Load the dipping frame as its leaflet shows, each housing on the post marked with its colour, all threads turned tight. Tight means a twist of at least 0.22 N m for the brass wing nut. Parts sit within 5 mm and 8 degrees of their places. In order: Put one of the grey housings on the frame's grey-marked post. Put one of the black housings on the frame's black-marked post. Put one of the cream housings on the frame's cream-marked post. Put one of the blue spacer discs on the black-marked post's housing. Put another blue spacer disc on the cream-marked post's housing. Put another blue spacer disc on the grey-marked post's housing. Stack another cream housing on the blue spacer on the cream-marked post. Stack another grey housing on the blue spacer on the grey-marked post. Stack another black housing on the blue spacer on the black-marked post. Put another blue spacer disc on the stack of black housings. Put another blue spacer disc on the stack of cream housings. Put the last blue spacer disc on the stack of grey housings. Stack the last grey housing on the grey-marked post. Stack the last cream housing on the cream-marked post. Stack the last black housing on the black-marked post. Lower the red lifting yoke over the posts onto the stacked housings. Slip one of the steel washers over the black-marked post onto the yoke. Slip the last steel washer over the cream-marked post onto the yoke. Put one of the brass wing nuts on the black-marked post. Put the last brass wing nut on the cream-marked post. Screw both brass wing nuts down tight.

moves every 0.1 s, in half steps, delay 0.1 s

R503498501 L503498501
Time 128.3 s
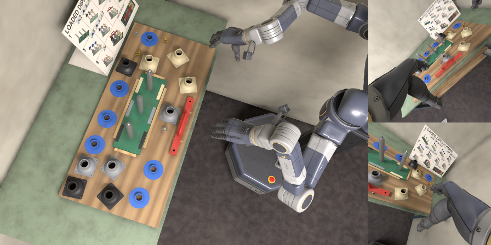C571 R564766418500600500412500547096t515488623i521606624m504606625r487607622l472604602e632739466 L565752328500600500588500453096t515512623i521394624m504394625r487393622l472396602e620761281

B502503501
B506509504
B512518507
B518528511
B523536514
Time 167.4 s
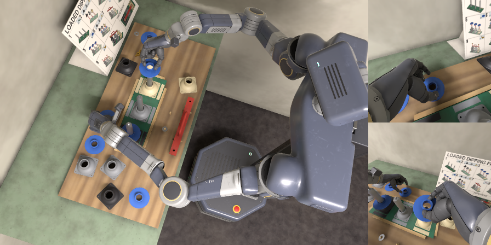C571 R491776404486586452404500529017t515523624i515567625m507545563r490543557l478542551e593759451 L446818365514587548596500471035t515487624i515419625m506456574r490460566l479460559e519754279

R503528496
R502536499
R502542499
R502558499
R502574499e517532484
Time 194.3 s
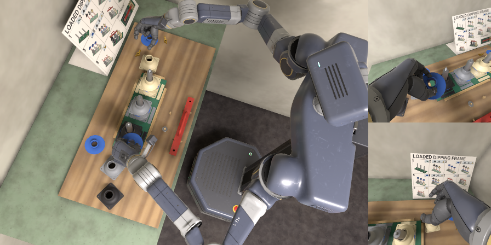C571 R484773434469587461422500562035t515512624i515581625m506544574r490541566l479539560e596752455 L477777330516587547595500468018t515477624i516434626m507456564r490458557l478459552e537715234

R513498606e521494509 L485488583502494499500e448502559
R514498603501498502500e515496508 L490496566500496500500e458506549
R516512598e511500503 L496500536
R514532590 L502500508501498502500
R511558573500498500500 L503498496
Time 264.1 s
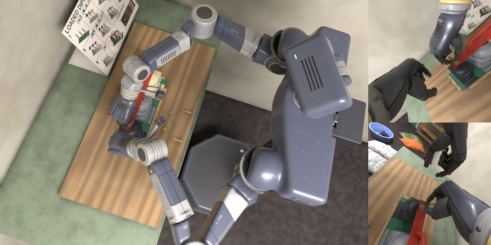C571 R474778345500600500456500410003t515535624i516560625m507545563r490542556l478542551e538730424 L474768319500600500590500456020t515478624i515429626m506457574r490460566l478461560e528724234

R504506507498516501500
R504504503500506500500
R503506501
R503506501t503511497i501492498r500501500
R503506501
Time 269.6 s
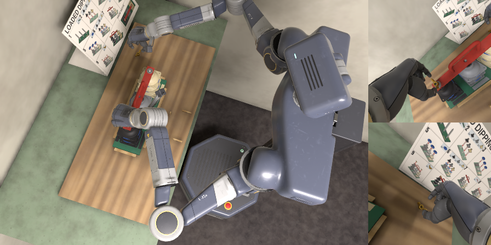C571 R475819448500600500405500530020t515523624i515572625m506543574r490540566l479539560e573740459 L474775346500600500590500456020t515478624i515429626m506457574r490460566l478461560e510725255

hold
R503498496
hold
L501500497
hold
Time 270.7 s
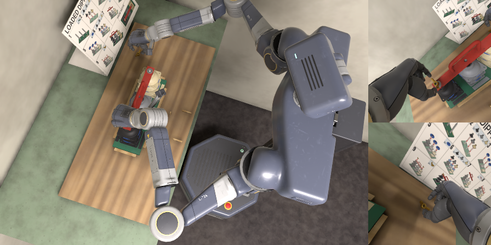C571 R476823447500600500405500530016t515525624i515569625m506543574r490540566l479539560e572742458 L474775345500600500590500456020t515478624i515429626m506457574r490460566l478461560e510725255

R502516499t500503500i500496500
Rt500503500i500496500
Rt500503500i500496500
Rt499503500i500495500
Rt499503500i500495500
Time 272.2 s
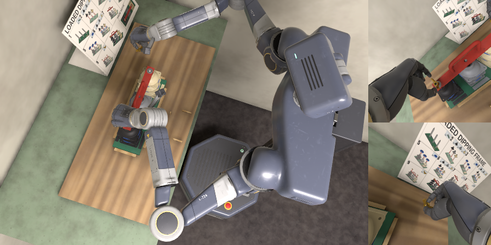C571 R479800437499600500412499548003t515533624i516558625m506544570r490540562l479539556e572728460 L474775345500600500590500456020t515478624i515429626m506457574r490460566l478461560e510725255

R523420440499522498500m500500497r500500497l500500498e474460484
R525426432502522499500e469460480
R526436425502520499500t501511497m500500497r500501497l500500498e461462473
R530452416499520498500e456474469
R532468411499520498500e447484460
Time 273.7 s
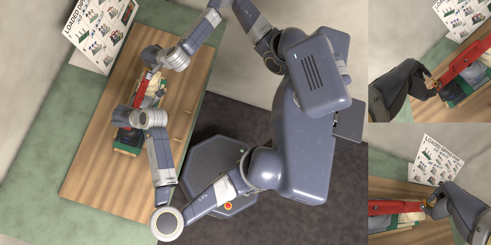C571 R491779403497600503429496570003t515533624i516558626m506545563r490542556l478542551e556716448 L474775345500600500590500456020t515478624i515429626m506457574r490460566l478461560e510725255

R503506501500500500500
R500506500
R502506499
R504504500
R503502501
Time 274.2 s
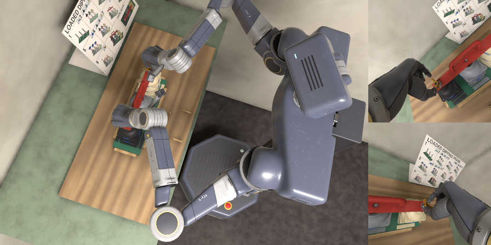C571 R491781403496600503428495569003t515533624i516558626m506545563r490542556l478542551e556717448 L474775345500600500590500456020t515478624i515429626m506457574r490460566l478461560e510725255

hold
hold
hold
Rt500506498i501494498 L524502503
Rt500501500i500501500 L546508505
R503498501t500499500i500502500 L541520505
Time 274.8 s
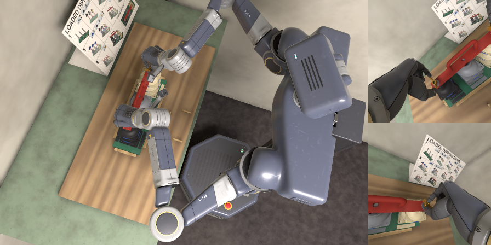C571 R491781403496600503428495569004t515533624i516558626m506545563r490542556l478542551e556717448 L477775346500600500590500456020t515478624i515429626m506457574r490460566l478461560e510725255

R503496501t500497500i500503500 L526528502
R507496505495494496500t500496500i499503500 L520520499500496500500
R514496509494486492500t500492500i499509500m500500502r500499502l500499501 L517506493500494500500
R526494507495484496500t500492500i499510500m500499505r500498506l501497503 L518498486500494500500e504494491
R538494500497486499500m500499504r500499505l501498505 L518498479500492500500e508492485
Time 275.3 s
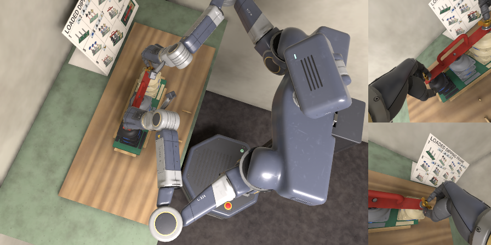C571 R494780404500600500422500563016t515525624i515568626m507544565r490541558l478540552e560717452 L484780345500600500591500459020t515478624i515429626m506457574r490460566l478461560e511728254

R541496487500486500500m500499507e522490516 L510498472500492500500
R538498478500484500500r500500502l500500502 L498500470500492500500i499501499
R525500471500484500500m500500505r500500502l500501503 L483500473500492500500
R511500465500484500500i501497499 L474500480500492500500
R496500466500484500500i501496499m500500502r500500502l500500503 L467500493500492500500
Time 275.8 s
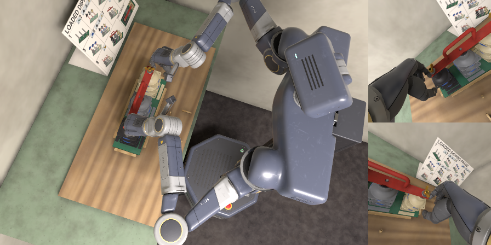C571 R502780400500600500415500552022t515522624i514575626m507543572r490541563l478540557e564716454 L483780339500600500594500465019t515478624i516431625m506457574r490460566l478461560e513727250

R483500473500484500500i501495499r500500502 L467500506500492500500
R474500484500484500500r500500502 L474502518500492500500i499496500
R470500498500486500500i501498500l501500501e496502497 L483502527500492500500
R470500511500486500500r500499501e508496507 L495500534500494500500i499495501
R476502524500484500500i500502500 L507500535500494500500i499496501
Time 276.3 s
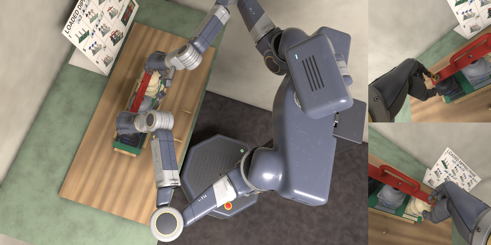C571 R495780396500600500407500538018t515522624i516567625m507543574r490541565l479539560e562716453 L476780343500600500596500473020t515478624i515430625m506457574r490460566l478461560e509728257

R488500533500484500500i500504501 L519498531500492500500i500496501e481492537
R498500539498486501500i500505501 L531498524500492500500
R512500539498486501500i499506501 L539498513500494500500i501500500
R525500534500486500500i499506501 L539500502500494500500i501503500
R534500525500486500500i498504500 L535500489500494500500i501506500
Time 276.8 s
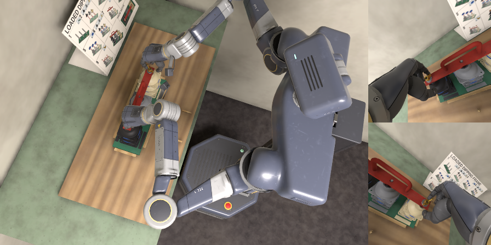C571 R494780404500600500403500524020t515522624i516572625m507543574r490540566l479539560e569717458 L481780348500600500598500480024t515478624i514422626m506457574r490460566l478461560e506727263

R539500513500486500500 L529500478500494500500i501508499
R538500498500486500500e528494510 L518500470499494498500i501510499
R534498482500484500500i500496500 L504500464497492499500i500510499
R522498473502484499500i500494500 L489498465500492500500i500507499e509496479
R509500466500486500500i501493500 L477500474500492500500i499504499e507494483
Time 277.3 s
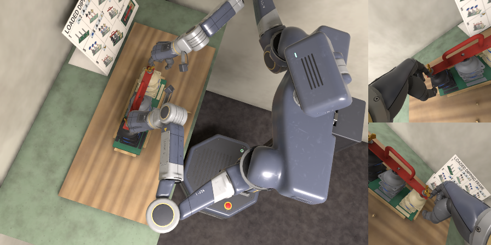C571 R503780405499600500401499510023t515522624i514577626m507543574r490540566l479539560e579717462 L485780342500600500599500485019t515478624i516431625m506457574r490460566l478461560e508728260

R496500466500484500500i501492499 L470500486500492500500i499500500
R485500472499484498500 L468502499500492500500i499497500
R473500483499484498500i501497499 L471502513500492500500i499495501
R467500493500484500500i501500500 L475502522500492500500i498493501
R466500509500484500500 L487500532500492500500i498491502
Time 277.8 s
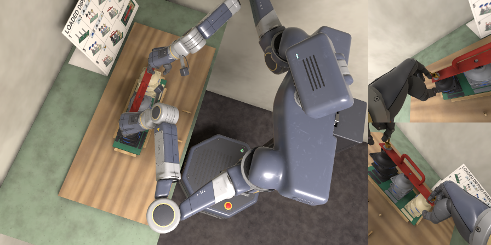C571 R499780399500600500400500495018t515522624i515566624m507543574r490540566l479539560e576717461 L477780342500600500600500493017t515478624i516435624m506457574r490460566l478461560e508727260

R471502522500484500500i500504501 L501500536500492500500i499492501
R484500533501486502500i500506501 L516498535500494500500i500494501e485496540
R495500539501486502500i499506501 L527498529500494500500e488496533
R509500538500486500500i499506501 L534498518501494502500e491498525
R517500536500488500500i498504501 L537498510501494502500i501502499
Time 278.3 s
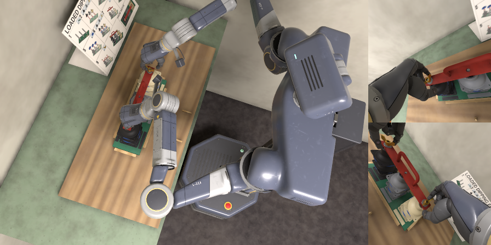C571 R494780406500600500402500479021t515522624i516573626m507543574r490540566l479539560e579720463 L480781349500600500600500501024t515478624i514422626m506457574r490460566l478461560e503727271

R515498524500492500500e523502508 L527498504i501505499
Ri499498500e508494503 Li501508499
Ri500496499 Li501509499
Ri500495499 Li501509499
Ri500495499 Li501509499
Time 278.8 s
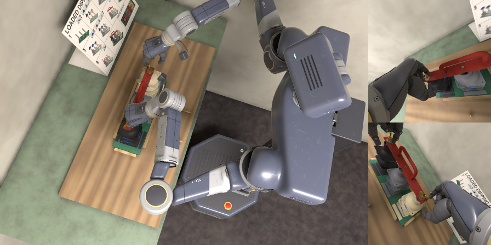C571 R495780409500600500403500475022t515522624i514575626m507543574r490540566l479539560e583720464 L482781350499600500600501503022t515478624i515425625m506457574r490460566l478461560e503727272

R516500501500496500500i500495499 L514500493502498499500i501508499
R530500505500490500500i501494499 L525500482502494499500i500507499
R533498498500486500500 L523498474500492500500i500507499
R532498488500484500500i501494500 L511498469500494500500
R525498478500484500500 L497500468499494498500i500502500e507494478
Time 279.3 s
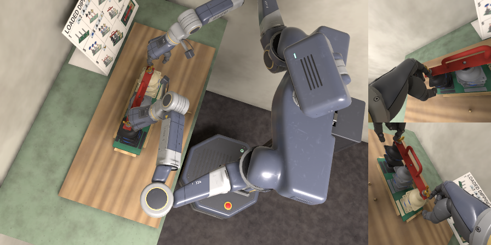C571 R501781409500600500406500466020t515522624i515572625m507543574r490540566l479539560e588721465 L486781346500600501600500507018t515478624i516434624m506457574r490460566l478461560e504728269

R513500468500484500500i501495500 L484500470499492498500i499500500
R498500467500484500500 L473500478500492500500i499497501
R486500469500484500500i501499500 L468502490500492500500i498495501
R474500477500484500500i500501500 L468502503500492500500i498494501
R468502487500484500500i500503500 L470502516500492500500i498493501
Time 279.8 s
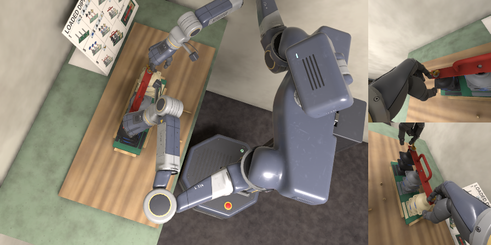C571 R500780402500600500412500452017t515522624i516566625m507543574r490540566l479539560e583724464 L479781342500600500599500514017t515478624i515435625m506457574r490460566l478461560e505728267

R467502502500486500500i500505500e476512492 L477502526500492500500i499492501
R467500515500486500500i499506501e477512492 L490500532500492500500i499493501
R476500526500484500500i499507501 L504498534501494502500i500494500
R486500534500484500500i499506501 L518498534501494502500i500497500
R500500538500486500500i498506500 L529498525500494500500i501500500
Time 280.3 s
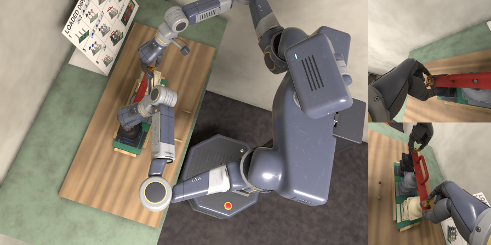C571 R493781405500600499420500440019t515522624i516570625m507543574r490540566l479539560e579727463 L476781349500600500598500521022t515478624i514425626m506457574r490460566l478461560e502728275

R512498539501488502500 L535498515500494500500i501503500e495496525
R523498531501486502500 L538500503500494500500i502505500
R532498522500486500500i500496500e522504507 L536500490500494500500i501507499
R535500506502486499500i500494500e519500506 L529500478500492500500i501509499
R534500491502486499500i501492500 L519500467500492500500i500510499
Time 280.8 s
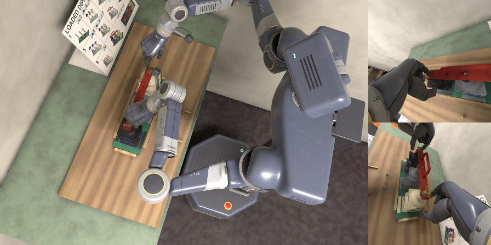C571 R496781413500600499429499430024t515522624i514578626m507543574r490540566l479539560e584731464 L484781350500600500596500527023t515478624i516423626m506457574r490460566l478461560e501728280

R526498477500484500500i501491499 L506498465499492498500i500508499
R517498468500484500500i502491499 L490498464499492498500
R502500465500484500500 L479502473500492500500i498501500
R487500466502484499500 L470502482500492500500i498498501
R474502473501484497500 L467502493500492500500i498495501
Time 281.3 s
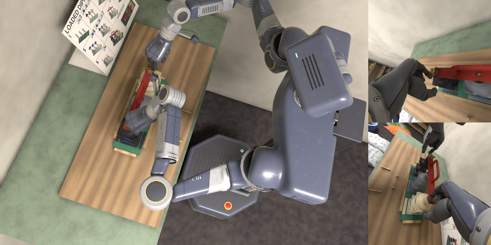C571 R500781406500600500441500419017t515522624i515566624m507543574r490540566l479539560e581733463 L481781344500600500594500534016t515478624i516437624m506457574r490460566l478461560e503729275

R467502484499484498500i500503501 L467502506500492500500i498493501
R465502498500486500500i500505501 L474502518500492500500i499491501
R465500511501486502500i499507501e464500483 L485502531500492500500i499492501e491498539
R472500524501486502500i499507501e473496487 L498500535500492500500i499494501e492496540
R480498535501486502500 L510498536501494502500i500497500e495496537
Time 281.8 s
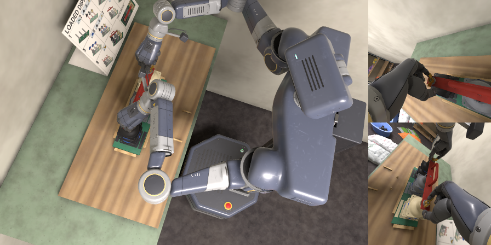C571 R492781405500600499453500412019t515522624i516569625m507543574r490540566l479539560e573735460 L476781348500600499591500541021t515478624i514427626m506457574r490460566l478461560e501729280

R495498539500486500500i499503500 L522498529501494502500e496490531
R508498537500486500500i499499500e497498499 L531498520500494500500i501503499e498480526
R520500530501490502500i499497500e512504505 L535498506500496500500i501505500e499472516
R533500519i500494499 L537498494i502508499e501470502
R536498504i501492499 L531498481i501509499e502466487
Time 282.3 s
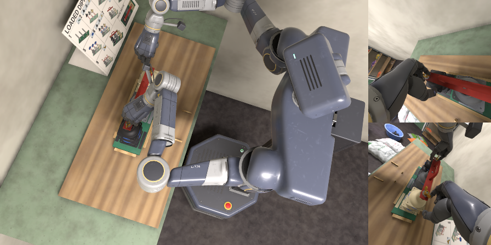C571 R493781413500600499463499407024t515522624i514578626m507543574r490540566l479539560e574735460 L482781353499600500589501546024t515478624i515422626m506457574r490460566l478461560e501723288

R534498491i501491499 L522500468i500510499e505464479
R524498485502500499500i501492499 L511500474i500507499e504474482
Ri502492499 L505498484i499505500e502492490
R508500494 Li499502500e500500496
Li498499500
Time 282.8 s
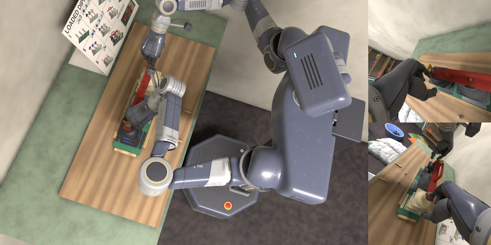C571 R497781412500600500463500407018t515522624i515567624m507543574r490540566l479539560e577735462 L484781349499600500589501546018t515478624i516434625m506457574r490460566l478461560e501717285

Ri501499501 Lt500499500i499501500
R503492496t500504500i500498501 L503494496t500495500i499502500
R501482497 L503482496i499502501
R493474486t500504500i500498500 L487474493t500495500
R483476468t500504500 L467476485t500498500i500501500
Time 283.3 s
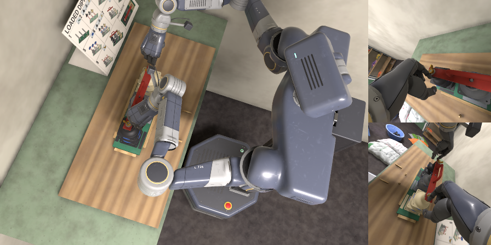C571 R497779412500600500463500407014t515525624i515565625m507543574r490540566l479539560e577735461 L484779349500600499589501546013t515474624i515435625m506457574r490460566l478461560e502717285

R478486458t500501500i500498500 L455486483t500491498i501509497m500500498r500500498l500500498e504488482
R474496455t501508498i501490497m500500499r500500499l500500499 L454498481t500498500i500499500m500499500r499500500l501500500
R483500468t499500500i499500500m500500501r500500501l500499500 L470502486i500498501m500500501
R497500486t501508498i501494498m500500499r500500499l500500499 L490500494m500500501r500500501l500500501
Rt499497501i499505501m500500501r500500501l501500500 L502498499
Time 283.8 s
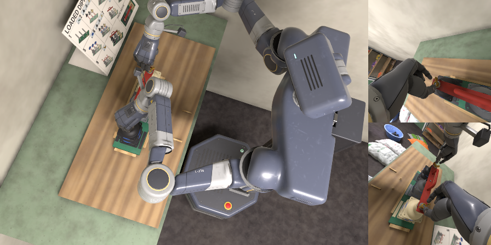C571 R491777402500600500463500407006t515530623i516561624m507543574r490540566l478539559e569733458 L473777345500600500589500546009t515470624i515436626m506456574r490460566l479461560e502715280

Rt500504499i500496499m500500499r500500499
Rt499497501i499505501
Rm499500501r500500501
R499502498500504500500r500500501 L502504499
R500512500500518500500i500502501e513498507 L504514500502504499500
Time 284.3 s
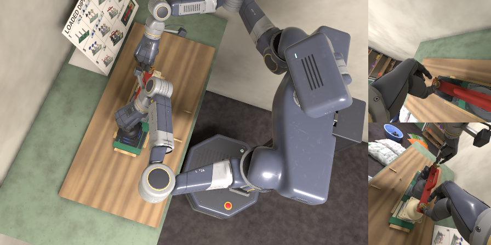C571 R491777403500600500463500407008t515530624i515563625m506543574r490540566l479539559e569733458 L474777345500600500589500546009t515470624i515436626m506456574r490460566l478461560e502715280

R501522502500526500500 L506520503502508499500
R503520501500516500500 L505520502
R504516498500510500500 L503516501498506501500
R502508499500524500500 L502508499500520500500
R502500499500542500500 L501500497500538500500e508490464
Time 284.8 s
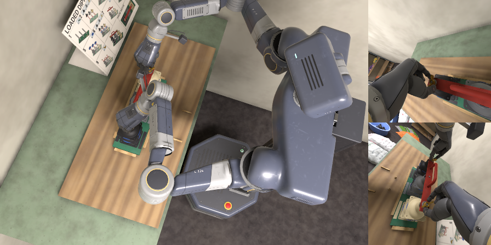C571 R491782403501600500444500417009t515530624i516564626m506543575r490540566l479539559e573734460 L474782346500600500593500537009t515470624i515436626m506456574r490460566l478461560e502717278

R504498498501558502500e525462514 L503498496501552502500
R504498498501566502500 L504498498501562502500
R502498499500570500500 L502498499502564499500i500500499
R502498499500570500500t502500500e496462497 L502498499502564499500i500501499
R502500499500570500500i499499499 L503498501500566500500t498500500e524504447
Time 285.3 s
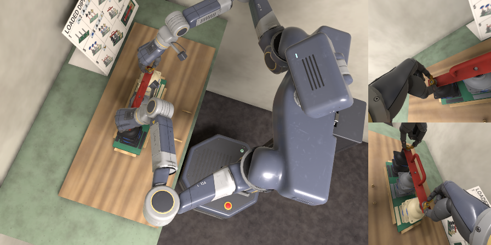C571 R491782403500600500409500458010t513529624i516565626m506543575r490540566l479539559e577723462 L474782345500600500599500487010t517470624i515435626m506456574r490460566l478461560e506716266

R502500499500572500500e473484487 L503498501500566500500
R502498499500574500500t504501501 L503498501502566499500t497500500i500502500
R502498499498574501500t503501500 L503498501502568499500
R503498501499574503500t504507499i500493499m500500498r500501499l500500499e444490466 L503498501501568502500t496500500e516518471
R503498501500574500500t505513497i501488497m501500497r500500497l500500497 L503498501501568502500i500503499
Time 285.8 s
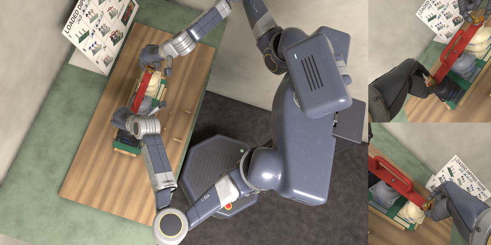C571 R491782403500600500405500532010t510529624i516565625m506543574r490540566l479539559e566719456 L474782345500600500567500426011t518471625i515434626m506456574r490460566l478461560e513719251

R503498501500574500500t506513497i501487497 L503498501500568500500t494500500
R503498501500572500500t507511498i501490497m500500497r500500497e441498452 L505498502500568500500
R504498503502562499500t507508499i500493498m500500497r500500497l501501498e447490451 L505498502501570502500t492499499
R505498502502546499500t509506499i500495498m500500497l501501498e462490461 L505498502501568502500t490499499i500504499
R505498502500526500500t510504500i499496499m500500497r500501497l500501498 L505498502500556500500t489499499
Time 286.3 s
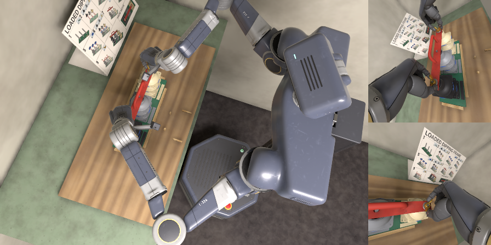C571 R491782403499600500439500579008t505530623i517563625m507543569r490540561l479540555e553717445 L474782345500600500511500401011t521471625i515434626m506456574r490460566l478461560e512731252

Ri499497499r500501499 L507498501500544500500t487499499i501505499
Rt510503500 L508498503500526500500t486499499
Rm500500501l500500501 Lt485499499i501506499
Rr500500501 L507498501t483499498
Rt511506500i499496499 Lt482498498i501506499
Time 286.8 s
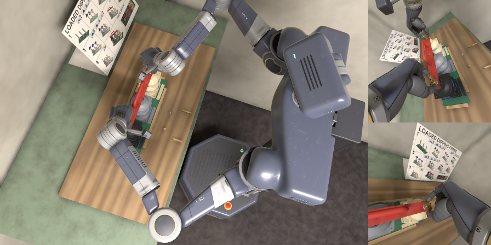C571 R491782403499600500441500581010t505529623i517564625m506543568r490541560l478540555e552717444 L474782345500600500492500400011t521471625i515434626m506456574r490460566l478461560e511734255

R505498502502498499500i499495499 L507498501500500500500t481504498i501501499
R505496502502486499500t510499501i498502500m500500501r500500501l501499501 L507496501500486500500t480514498i501491499
R505492502499474498500t509488501i498513500m500500504r500500502l501499503 L506494499500474500500t479523497i501482499e505482488
R505484502499468498500t508481501i498520500m500500505r500500505l501498503 L504484500499470503500t480526496i501479499
R505470502500472500500t507481501i498520500m500500504e526480520 L502472499499472503500t493517497
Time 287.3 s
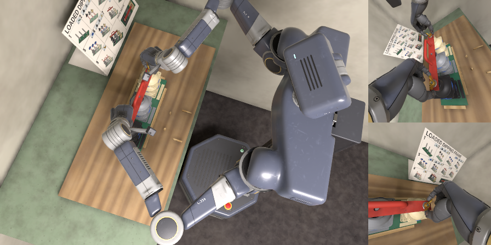C571 R491781403500600500430500571018t510523624i517569625m506543571r490541563l479539557e554717447 L474781345500600500507500400033t503487623i515422625m506456574r490460566l478461560e512732253

R506454503500484500500t504488500i499513499r500500502l500500502e519474510 L505456497500484500500t511502501i500497500
R514442504t501496500i499503500r500500501e518470509 L510442488t513495503
R533438507e531464515 L522438473t510494502i499502501
R556440511i500498500e542474523 L537440458t506496501
R571450515e545506533 L550448449
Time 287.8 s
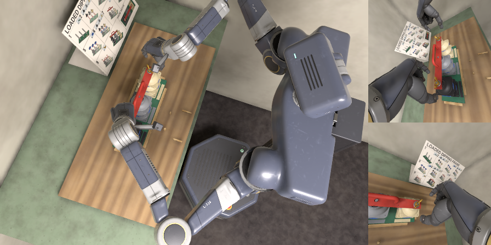C571 R498765405500600500423500564040t515509624i514585625m506543574r490540566l479539559e564708452 L479766340500600500517500401041t513492624i515415625m506456574r490460566l478461560e517722245

R575460517e541530535 L552460445
R563470517500500500500e536530529 L545472452
R548480513 L533480464
R523492506 L516490483
R505498502
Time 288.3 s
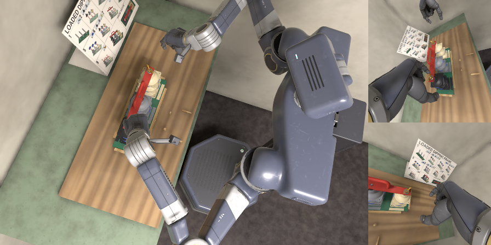C571 R513758408500600500423499564040t515509624i515584625m506543574r490540566l479539560e573712459 L489758329500600500517501401040t515491624i515415625m506456574r490460566l478461560e527720235

hold
hold
hold
hold
hold
